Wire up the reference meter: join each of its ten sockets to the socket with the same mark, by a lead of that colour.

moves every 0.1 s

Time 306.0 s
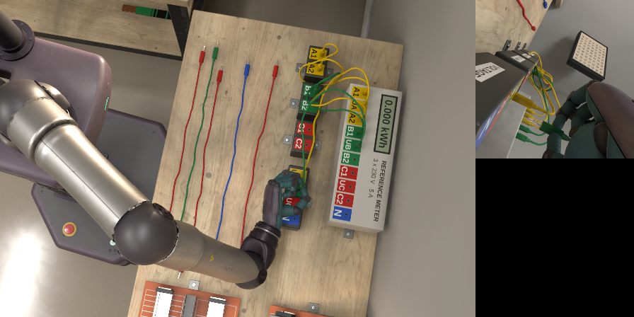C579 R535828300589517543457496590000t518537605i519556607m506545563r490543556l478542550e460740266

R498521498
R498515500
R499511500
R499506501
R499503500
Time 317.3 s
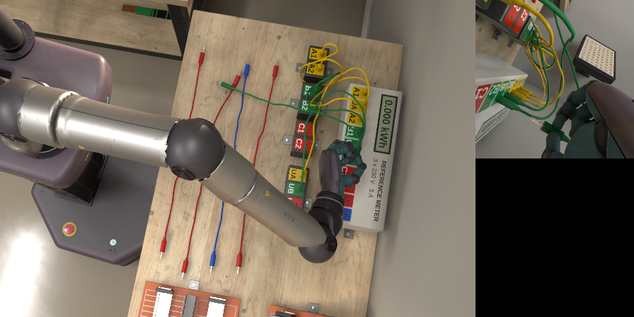C579 R563813315583523551447505584000t519537606i519557608m506545562r490543556l478542551e479738300

R506510503
hold
hold
hold
hold
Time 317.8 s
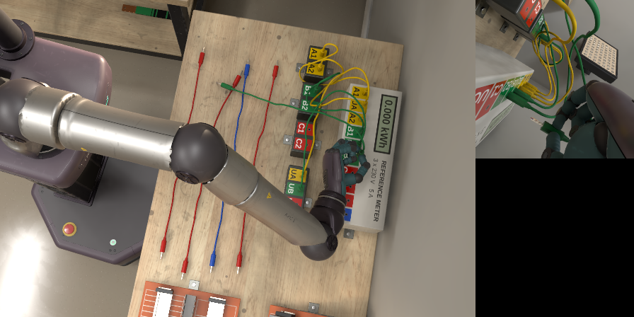C579 R565816316584520550448505585000t519537606i519557608m506545562r490543556l478542551e480742300

hold
hold
R499499500
hold
hold
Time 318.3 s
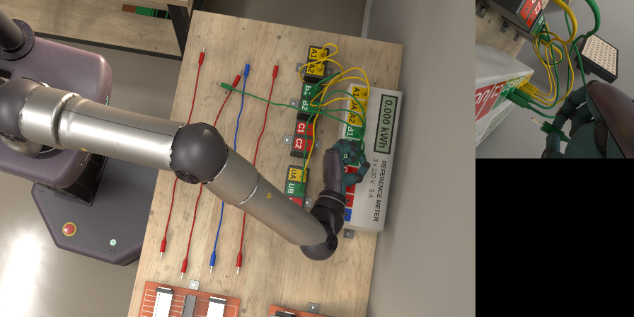C579 R565816316584520550448505585000t519537606i519557608m506545562r490543556l478542551e480742300

R499502500
R499506500
R499514500500500499500
R498522500
R498524500
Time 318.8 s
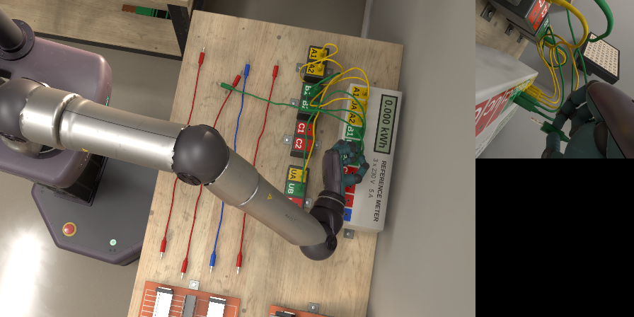C579 R565820316584519550448505585000t519537606i519557608m506545562r490543556l478542551e481745299

R498522500
R499516500
R499512500
R499507500
hold
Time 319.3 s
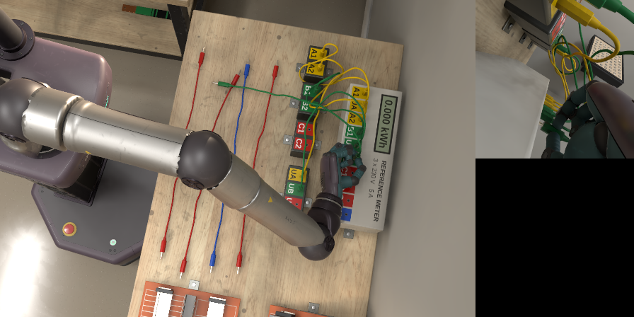C579 R565827317584519550448506585000t519537606i519557608m506545562r490543556l478542551e481751299

hold
hold
hold
R499502500
R499505500
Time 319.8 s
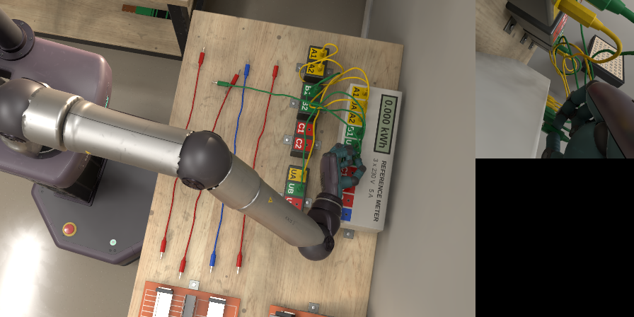C579 R565827316584519550448506585000t519537606i519557608m506545562r490543556l478542551e481751299

R498508500
R498510500
R498512500
R498511500
R498513499
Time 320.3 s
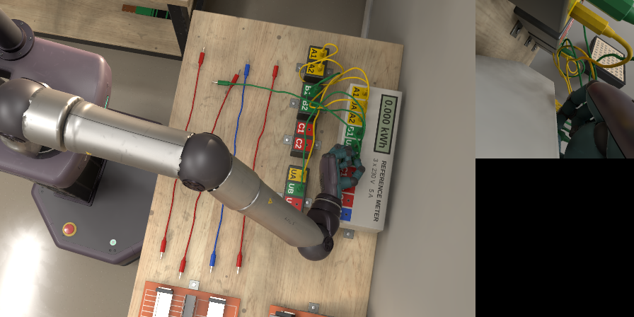C579 R565830317584519550448506585000t518537606i518557608m506545562r490543556l478542551e482754298

R498514499
R498512500
R498510500499501500500
R498504500
R499499500
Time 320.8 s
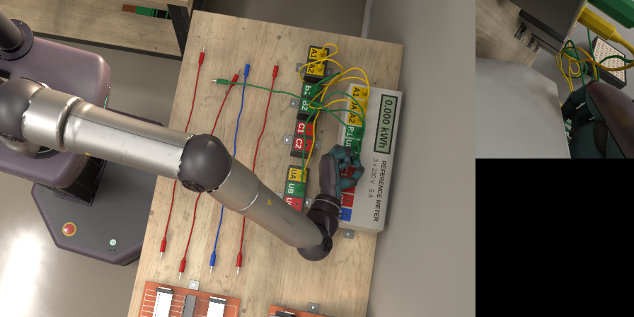C579 R565831316585518550448506585000t517538606i518557608m506545562r490543556l478542551e482755298

R499498500
R499498500
hold
hold
Rt502514491i503485491
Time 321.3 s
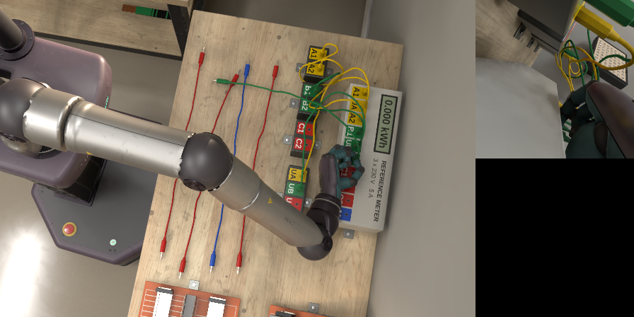C579 R565831316585519550449506586000t518537606i519557608m506545562r490543556l478542551e482754299

R498499499t499500500i500499500
Rt500498500i500502500
R497497498501501500500t500496500i500504500
R494489498504505502500t500492501i499508499m500499503r500499502l500499501
R488478497508510505500t500492501i499507499m500499506r500496503l500499504
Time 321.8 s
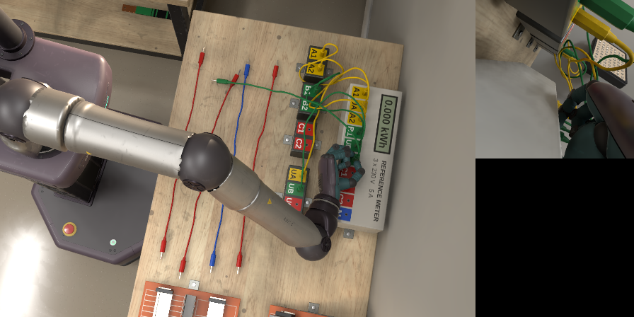C579 R564830316585519549450505586005t518533606i518561608m506545563r490543556l478541551e481753298

R478463499513518510500t500496500i499504499r500499505l500499503
R466452503516524516500m500500506r500499503l501499505
R454448512517527521500t500501499i500499500m500500506r500501505l500500503
R445451522515527525500t500501500r500499505l500500503
R438461532512524527500m500500503r500499505l500500502
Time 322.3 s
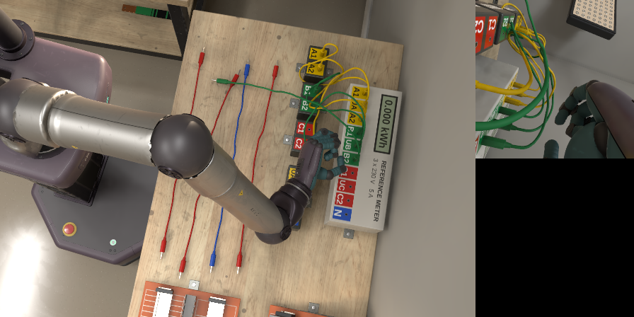C579 R552813318592530525481479596011t518529606i517565608m506544572r490541563l478540557e474723300

R435470539509521527500r500500502
R434480544507517527500m500500501r500500501
R434489547504514527500l501500501
R436498549502510526500
R437505551500507525500l501499501
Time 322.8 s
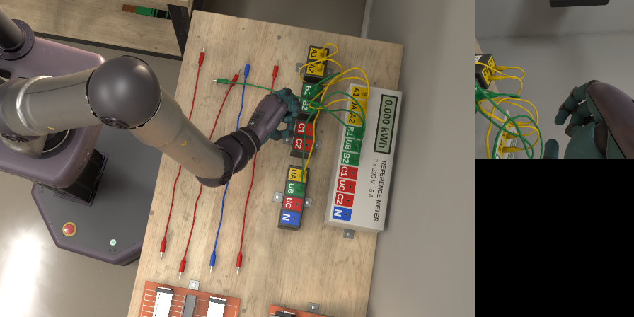C579 R526806335578562507516469594010t518530607i518565608m506544574r490540566l479540559e457697314

R440513550498504524500
R442520550496501524500
R445529548494499524500
R448536547493497523500
R453545543492496522500
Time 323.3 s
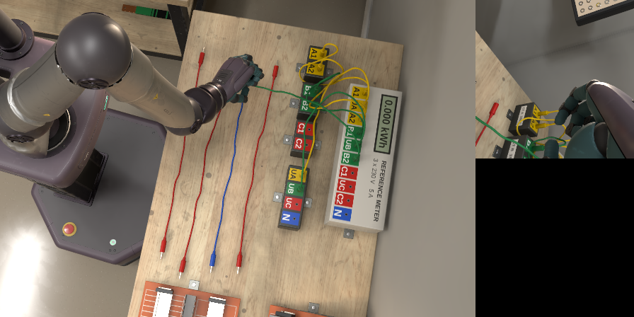C579 R502816356554584502527481594010t518530607i518565608m506544574r490540566l479539560e449690325

R459553539492495521500
R467560531492495519500
R475563524493495516500
R484557515495497512500
R490546508497498509500
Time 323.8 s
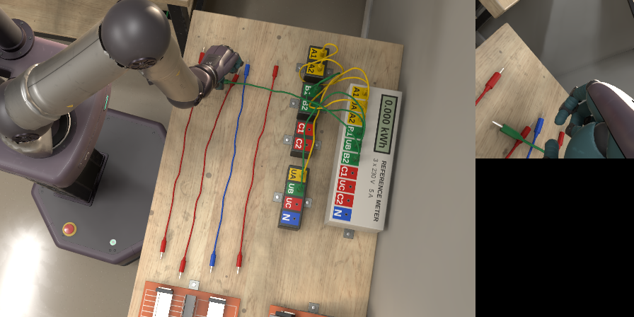C579 R489840369530595495524498597010t518530607i518565608m506544574r490540566l479539560e463703336

R495528503
hold
hold
hold
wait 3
R500499498
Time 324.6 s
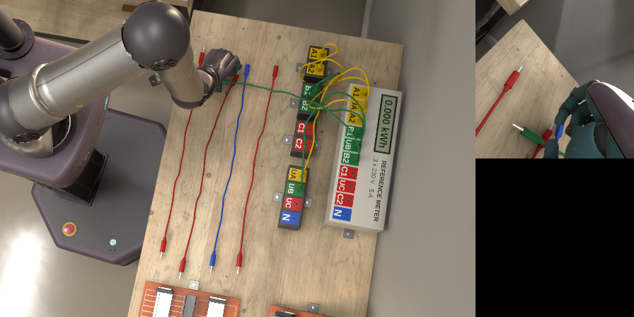C579 R488847370526596494523500597010t518530607i518565608m506544574r490540566l479539560e467709337

hold
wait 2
R499499500
hold
hold
R498501500501498507500
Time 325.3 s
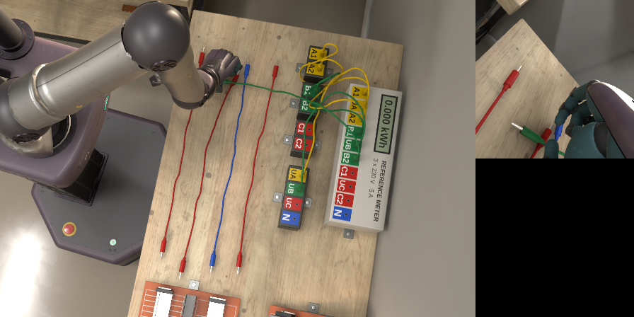C579 R488847370526596494523500597010t518530607i518565608m506544574r490540566l479539560e467709337

R498504500503496514500
R499507499503494519500e514513449
R501508497503494519500e514517458
R502509498502494519500e511516484
R501511498502494519500e509515512
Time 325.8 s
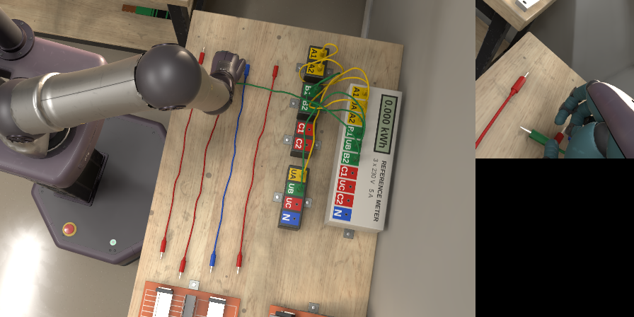C579 R487850370504600500516500599010t518530607i518565608m506544574r490540566l479539560e471713323

R499513498502493519500e509517532
R497516498502493518500
R497517498501495516500t500505500i501495500
R497513498500497511500
Ri501495500
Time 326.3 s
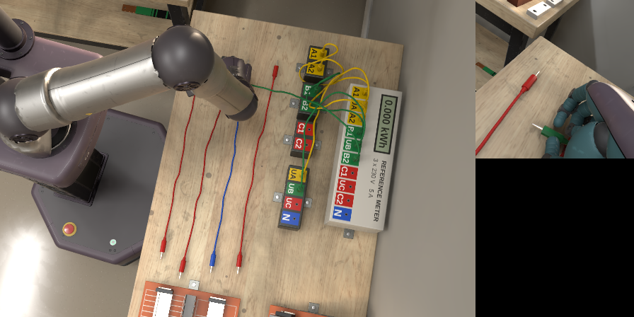C579 R486857370480598501508500600004t518534607i518561608m506544574r490540566l479539560e476721333

R498502499i500495500
Ri500495500
Rt500501500i500495500
Rt500502500i501495500
Rt500503500i501495500
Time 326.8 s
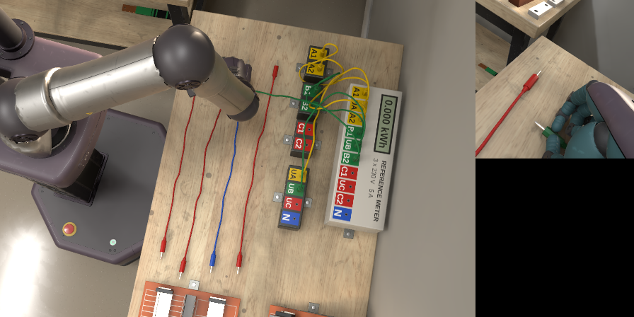C579 R486857370479598501508500600000t518535607i519554608m506544574r490540566l479539560e476722334

Rt500500499i500499499
Rt500503497i500497497m500500499r500500499l500500499
R499498499t500505497i500496498r500500498
R499489499m500500498l500500498
R499479499t500504499m500500498r500501498
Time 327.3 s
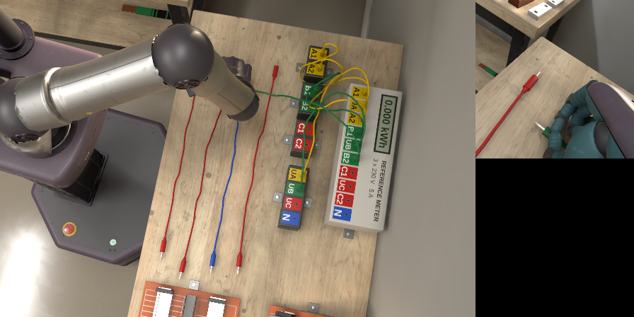C579 R486855369479598501508500600000t518539605i519550607m507544572r490540564l479539558e476722334

R499477500t500503501i500500501m500500502r500500502l500500501
hold
Rt500504501
R499498499t501505497i501494497m499500500r499500500
Rm500500497r500500497l501500497
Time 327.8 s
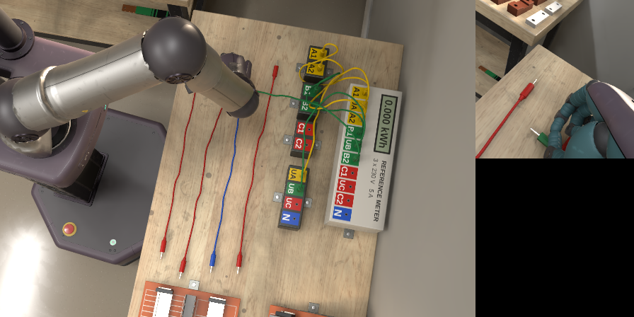C579 R486851370479598501508501600000t517540606i519551608m506544574r490540566l479539559e473717335

Rt501503498i501496498m500500498r500500498l501500498
Rt500499499i500503499
Rt500492500i499511500m500500502r500500501l500500502
Rt500489500i498514500r500500502
hold
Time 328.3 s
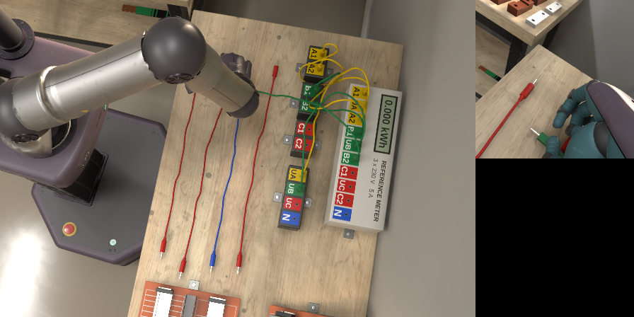C579 R486851370479598501508501600006t518532606i518562608m506544574r490540566l479539559e473717335

hold
hold
hold
R499499500500501497500i500499500
R500497501500503490500
R500496501499505484500t500501500
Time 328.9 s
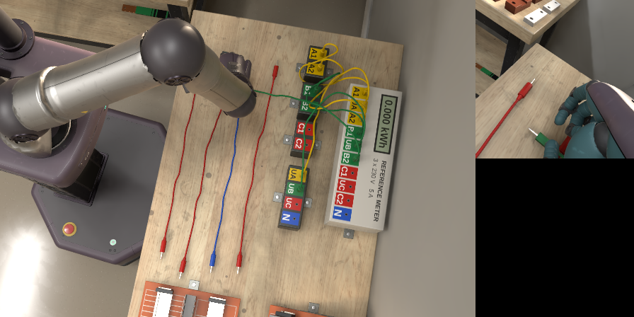C579 R487850370484599502510500600010t518529606i518564608m506544574r490540566l479539559e473716334

R499495500498507480500e496489462
R498495499498507480500e497492459
R497494499498506481500e496493475
R497495499497506481500e493491509
R498495501496506479500
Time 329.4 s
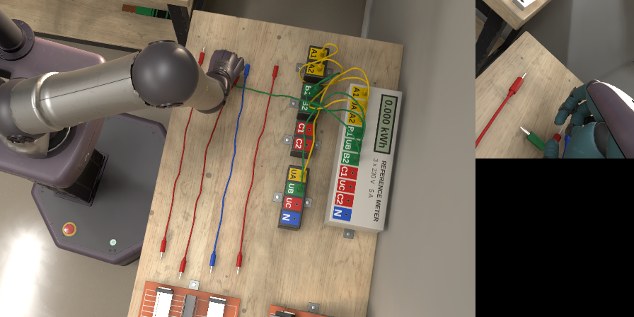C579 R487849370509600499518499598009t518530606i518564608m506544574r490540566l479539559e470712324

R501496499496506481500
R502497498497504487500
hold
hold
hold
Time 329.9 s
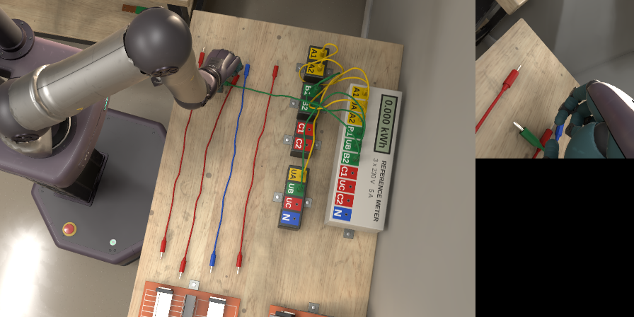C579 R489848370525597494523500597009t518530606i518564608m506544574r490540566l479539559e468710335

hold
R498502500501501506500
R499506499502501512500
R500509497503501516500
R500511496504500517500e517523438
R501512497504501517500e516529436
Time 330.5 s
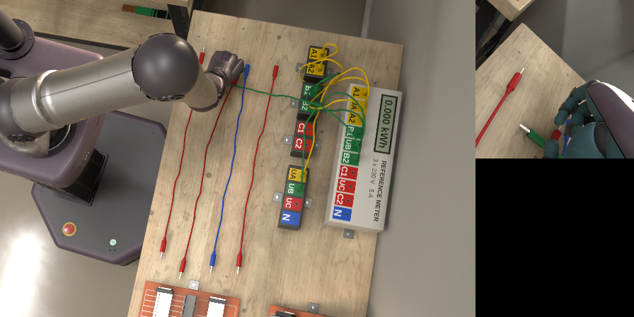C579 R488851370510599497524500597009t518530606i518564608m506544574r490540566l479539559e471713323

R502512497504501516500e514529451
R503513497504501516500e511522482
R501515497503501514500e510517509
R499517498502500511500t500504500i501495500e509514520
R498513498501500507500
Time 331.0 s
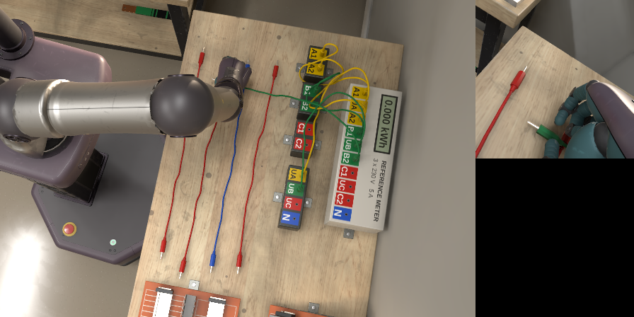C579 R488857369489599502525500597008t518530606i518563608m506544574r490540566l479539559e476722315

R498507499t500504500i501495500
Ri500495500
Rt500502500i500495500
Rt500502500i500495500
Rt500503498i501496498
